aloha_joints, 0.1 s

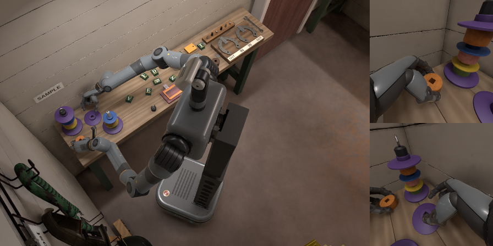R joints 57 30 -79 58 99 -19 28, 678 -23 75, -17 61 -77, 98 15 -10, 29, tips 17 15 124, 26 78 125, 6 44 75, -13 40 66. L joints 18 26 -47 70 -22 -39 131, 647 160 26, 44 -42 -79, -69 -72 0, 48, tips 17 -14 124, 26 -77 125, 6 -79 125, -13 -40 61. Torso joints 835. Base. Camera -88 600 1685, 13 -42 -90, -93 -37 4
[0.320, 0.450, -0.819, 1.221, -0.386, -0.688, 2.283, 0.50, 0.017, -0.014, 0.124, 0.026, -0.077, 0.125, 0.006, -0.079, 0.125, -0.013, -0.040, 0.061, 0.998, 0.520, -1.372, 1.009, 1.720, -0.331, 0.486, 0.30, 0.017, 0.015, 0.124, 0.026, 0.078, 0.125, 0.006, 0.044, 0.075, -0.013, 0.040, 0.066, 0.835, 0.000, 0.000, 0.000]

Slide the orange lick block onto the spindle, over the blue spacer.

[0.314, 0.462, -0.816, 1.254, -0.371, -0.705, 2.267, 0.35, 0.018, -0.035, 0.120, 0.025, -0.066, 0.123, 0.006, -0.067, 0.122, -0.013, -0.040, 0.059, 0.998, 0.522, -1.374, 1.013, 1.718, -0.329, 0.490, 0.30, 0.017, 0.015, 0.124, 0.026, 0.078, 0.125, 0.006, 0.044, 0.074, -0.013, 0.040, 0.066, 0.835, 0.000, 0.000, 0.000]
